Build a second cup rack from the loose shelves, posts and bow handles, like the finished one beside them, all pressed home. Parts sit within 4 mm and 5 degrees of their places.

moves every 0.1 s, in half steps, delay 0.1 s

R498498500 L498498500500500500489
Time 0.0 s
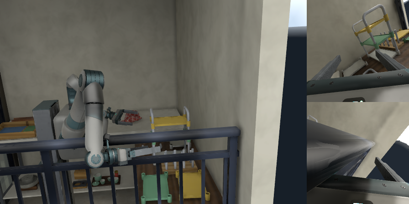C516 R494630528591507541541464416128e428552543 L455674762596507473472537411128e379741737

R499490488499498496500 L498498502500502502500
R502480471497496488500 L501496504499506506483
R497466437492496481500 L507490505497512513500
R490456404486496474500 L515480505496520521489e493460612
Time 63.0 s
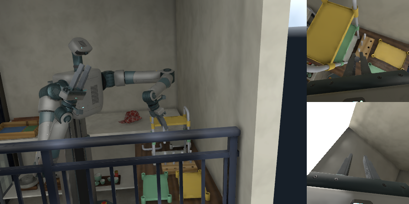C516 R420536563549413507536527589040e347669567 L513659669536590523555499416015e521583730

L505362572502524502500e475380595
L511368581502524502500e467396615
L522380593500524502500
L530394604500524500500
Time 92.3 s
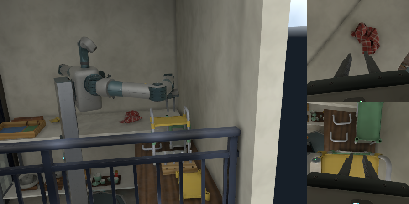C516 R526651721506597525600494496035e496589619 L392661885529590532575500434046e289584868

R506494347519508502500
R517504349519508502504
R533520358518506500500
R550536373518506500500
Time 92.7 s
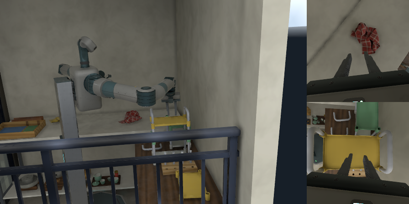C516 R527650700507594534600496492039e483589602 L392661885529590532575500434046e290583868

R574558398520506500500
R590578425518508500500
R601596454518508500500
R600608472518508498500
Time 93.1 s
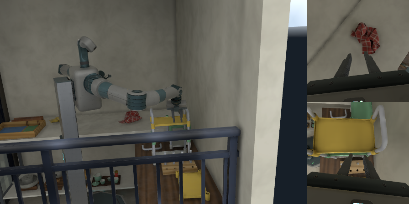C516 R537658683507590544599497489039e473590592 L392661885529590532575500434046e290583869

R589618477518506498500e532542534
R574626474516506499500
R550630459516508499500
R528634447516508499500
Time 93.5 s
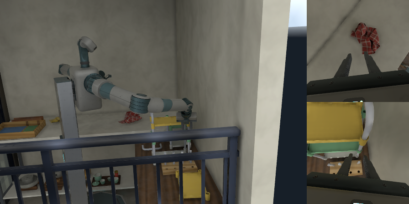C516 R551675678509585552599499485039e477597596 L393661885529590532575500434046e290584868

R505636448514506497500
R493632457514506497500
R491610479
R494584499
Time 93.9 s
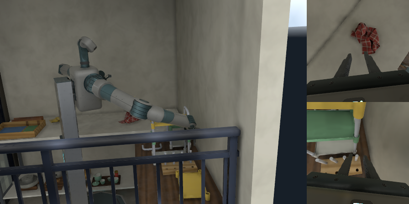C516 R555696671511580559598500482039e478606598 L392661885529590532575500434046e290584868

R498548509
hold
R497506505
hold
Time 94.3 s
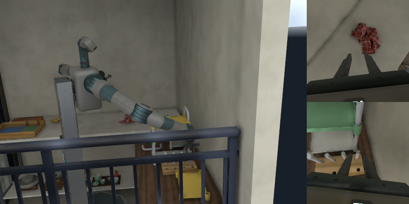C516 R554707671512579560598500481039e478612601 L393661885529590532575500434046e290584868

hold
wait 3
R498498500
R498498502
hold
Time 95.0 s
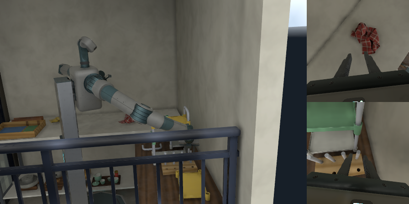C516 R554707671512579560598500481039e478612601 L392661885529590532575500434046e290584868

hold
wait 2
R499506506
R501516514
R504536528
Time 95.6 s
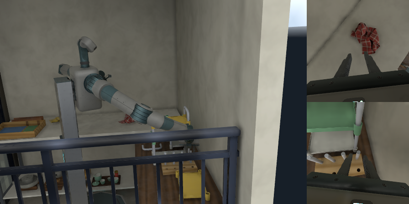C516 R554708672512579560598500481039e479612602 L392661885529590532575500434046e290584868

R507552541
R507562550
R507562550
R504550540
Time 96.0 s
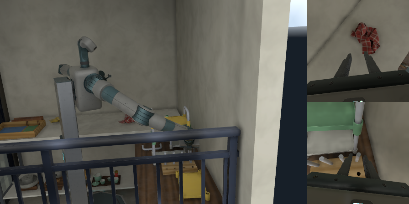C516 R555716678512579560598500481039e482619608 L392661885529590532575500434046e290584868

R504538528
R501520516
hold
hold
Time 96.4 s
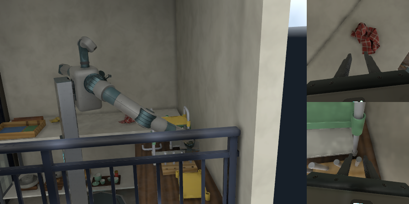C516 R556722682512579560598500481039e483622611 L392661885529590532575500434046e290584868

hold
R498498500500500500461
hold
hold
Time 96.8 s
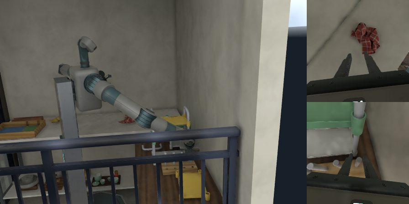C516 R556722683512579560598500481015e483622612 L392661885529590532575500434046e290584868

hold
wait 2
R500482498e503486497
R500464498e504472489
R500434498
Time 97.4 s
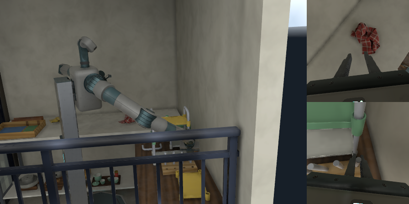C516 R556721683512579560598500481015e483622612 L392661885529590532575500434046e290584868

R496408499
R489382496
R480366492
R473356489
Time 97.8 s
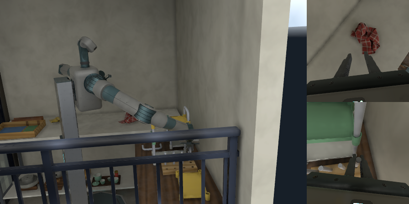C516 R555705682512579560598499481015e482611604 L392661885529590532575500434046e290584868

R467352489
R466350493
R462350496
R464350502
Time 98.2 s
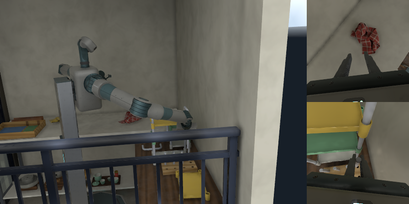C516 R551685681512579560598499481015e477602597 L392661885529590532575500434046e290584868

R463352508
R465352518
R467354526
R469356537502504502500e494462491
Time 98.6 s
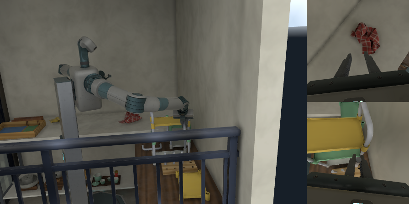C516 R545659683512579560598499481015e471592590 L392661885529590532575500434046e290584868

R472362551502508502500
R478370570500514500500
R484380587500518500500
R492394606500522500500
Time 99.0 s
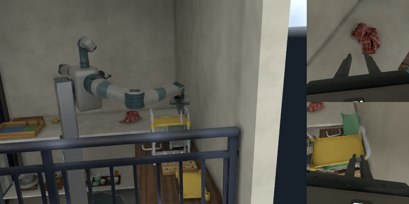C516 R542639692516579559597500475015e472587591 L392661885529590532575500434046e290584869

R497408619502524500500
R503426630502526500500
R507440636502528500500e580482589
R512454641502528500500e586478604
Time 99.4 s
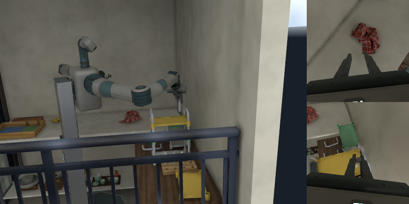C516 R543626712523579557593500462015e483585601 L392661885529590532575500434046e290584869

R513468645500530500500
R515480646500530500500
R515490646500530498500
R515502646502530498500
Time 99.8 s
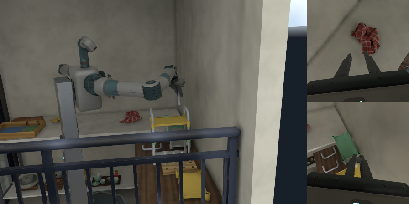C516 R545622734531579552585500448015e497582620 L392661885529590532575500434046e290584868

R513514645502532498500
R512528641502532500500e558506647
R509540637502532500500e549508653
R508554631502530500500
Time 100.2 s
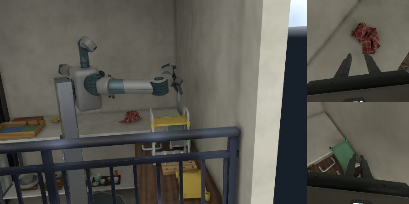C516 R548626757540579546575500434015e507582642 L392661885529590532575500434046e290583868

R507568627502530498500
R508578621502530498500
R511584616500530498500
R517584617500528500500
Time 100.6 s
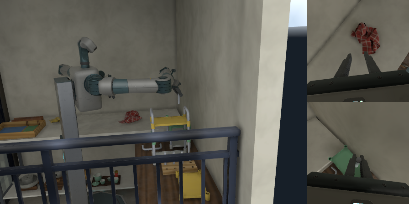C516 R550637777547579539564500423015e511588665 L392661885529590532575500434046e289584868

R525578617500528500500
R534570620502526500500
R540564622502524498500e475534661
R545560623502522498500
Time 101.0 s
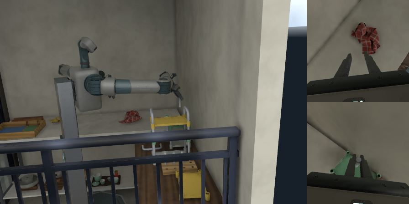C516 R555649796552579532552500415015e510594689 L392661885529590532575500434046e289584868

R546562619502518498500
R543576603502514498500
R536586582
R525584552
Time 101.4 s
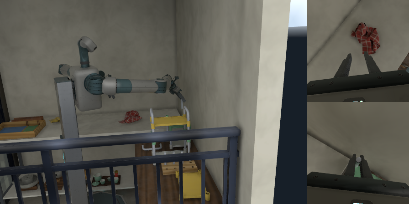C516 R562660814555579527545500410015e503600713 L392661885529590532575500434046e289583868

R515570523
R507544505
R501522496
hold
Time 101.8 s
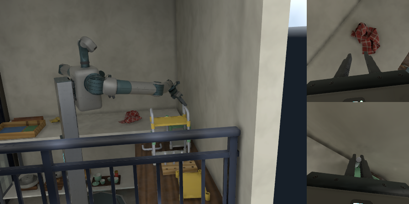C516 R564669817556578527544500410015e500605718 L392661885529590532575500434046e289583868

hold
hold
hold
hold
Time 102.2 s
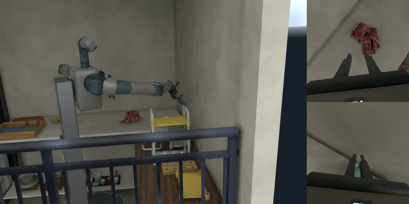C516 R563670817556578528544500410015e500605718 L392661885529590532575500434046e289583868

hold
R501496494
hold
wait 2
R499506496
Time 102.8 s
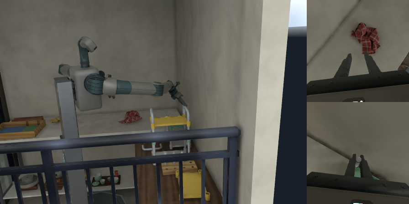C516 R564670817555579528544500410015e500605718 L392661885529590532575500434046e289583868

R501514496500500498500
R501524496
R499526496
R499528496
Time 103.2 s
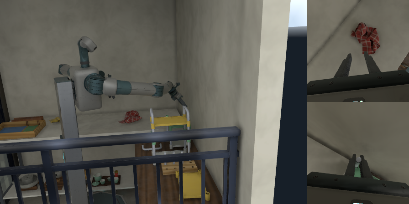C516 R564673817556578527544500410015e500607718 L392661885529590532575500434046e289583868

R497528497
R497532497
R497528497
R497526497
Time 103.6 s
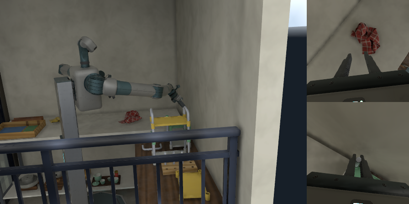C516 R564676817556578527544499410015e499609718 L392661885529590532575500434046e290583868

R499532496
hold
R500532498500500502500
hold
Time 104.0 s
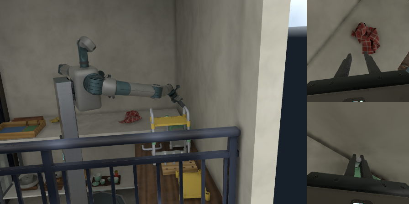C516 R564677817557578528544500410015e499610719 L392661885529590532575499434046e290583869

hold
hold
R497516497
R497502497498500502531
R497500497
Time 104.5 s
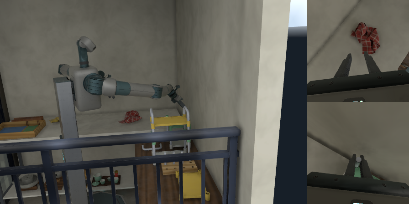C516 R564677817557577528544500410015e499610719 L392661885529590532575500434046e290584869

hold
hold
R494488493
hold
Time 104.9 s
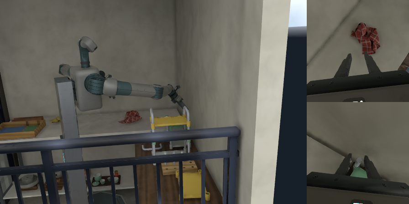C516 R564678817556578527545499410046e499610718 L393661885529590532575500434046e290584868

hold
hold
hold
hold
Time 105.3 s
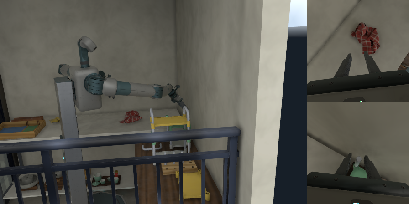C516 R564677817556578527544499410046e499610718 L392661885529590532575500434046e289583868

hold
R488484492
R477468487
R458440476
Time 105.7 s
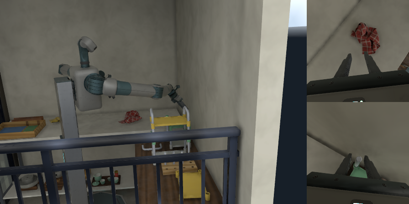C516 R563676817556578527544499410046e500609717 L392661885529590532575500434046e289583868

R441418462
R424412441e539450422
R417422418500498502500e540456410
R424444392498498502500
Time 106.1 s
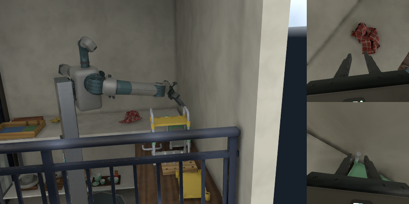C516 R556667813556578528545500410046e504604710 L392661885529590532575500434046e289583868

R434466371499498504500
R449480356497498505500
R459486347497498505500
R467488345497496505500
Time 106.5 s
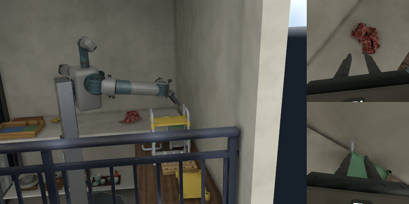C516 R545659795555578528546500411046e509600691 L392661885529590532575499434046e289583868

R471486345e506486356
R475484344497496505500e499480351
R479482343497498505497e491478351
R481482343497498505500e482480348
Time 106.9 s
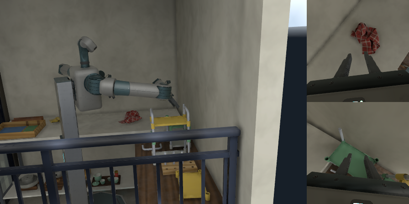C516 R540657769553580529548500412046e510598662 L392661885529590532575500434046e289583868

R485482344497498505500e473480346
R489480343e463478348
R493478344497496505500e453478348
R497478343e443474349
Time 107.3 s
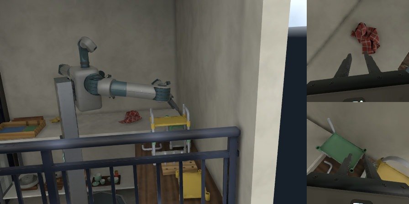C516 R537654745552581528549500413043e505594638 L392661885529590532575500434046e289584868

R499478345497496505500e433476351
R501480344e423476353 Le504498501
R504480346499496504497e415476359
R506486345e408476368
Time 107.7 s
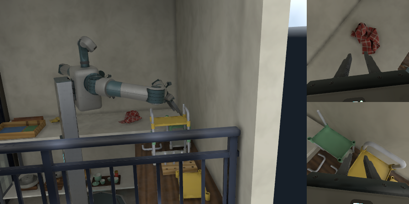C516 R537651724550582529550500414043e497591620 L392661885529590532575500434046e290583868

R506490345497496505500
R506500345
R504514348
R498538355498498502500
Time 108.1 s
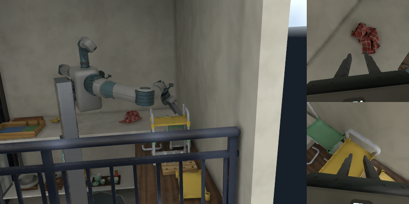C516 R538650697547583529552500415040e477588595 L392661885529590532575500434046e289585868

R492560365498498502500
R482588385497496505500
R476610407
R474628434
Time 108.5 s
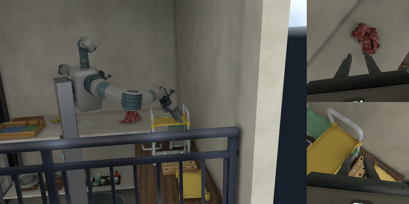C516 R537659677545584529553500415040e463589585 L392661885529590532575500434046e290585868

R474640454498498502500
R478646474498498502500
R485648489498496502500e532530524
R497648503498496502500e550540541
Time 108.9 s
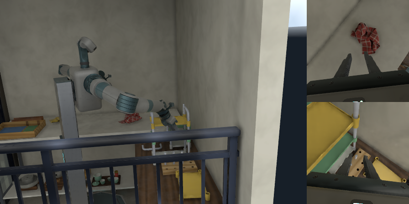C516 R533681670544585528554500416040e463592584 L392661885529590532575500434046e290584868

R507638513
R514614516498498502500
R516584515
R510546510
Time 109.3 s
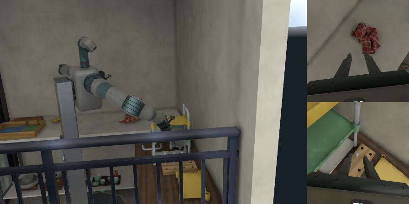C516 R535702672542586529556500417040e471599591 L393661885529590532575500434046e290584869

R505520505
hold
hold
hold
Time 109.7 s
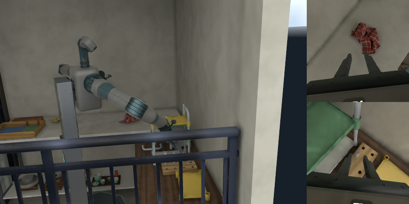C516 R536706673542586529556500417040e472601593 L392661885529590532575500434046e290584868

hold
hold
hold
R498500502
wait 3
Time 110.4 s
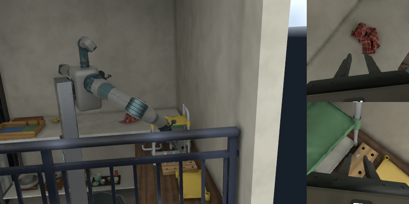C516 R536706673542586528556500417040e473601593 L392661885529590532575500434046e290584868

hold
R502506502
R508518507
R519540512
R528558518
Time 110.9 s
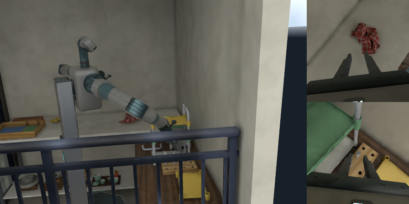C516 R537708674542586528556500417040e474602594 L392661885529590532575500434046e290584868

R532568524e539540547
R532568524e537542549
R525556519e532532542
R519540512
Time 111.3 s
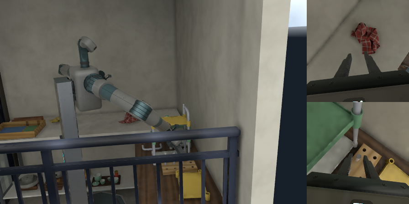C516 R542718677542586529556500417040e480608601 L393661885529590532575500434046e290584868

R509522506
hold
hold
hold
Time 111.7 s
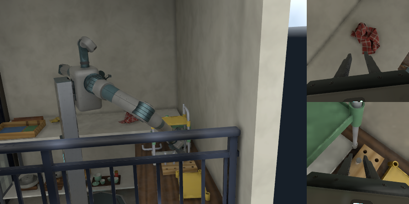C516 R544723678542586528556500417040e481610603 L392661885529590532575500434046e290584868

hold
R500498500500500500460
hold
hold
hold
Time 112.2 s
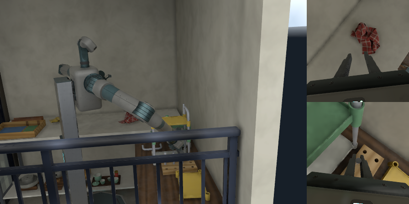C516 R544723679542586528556500417015e481610604 L392661885529590532575500434046e290584868

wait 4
R498482498
R498462498
R500432498
R500406498
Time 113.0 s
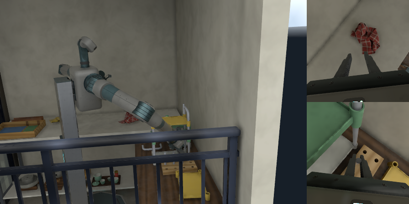C516 R544721679542586528556500417015e481609603 L392661885529590532575500434046e290584868

R498380498500498500500
R500362498
R500352498500496500500e473434461
R500348500500496500500e474440467
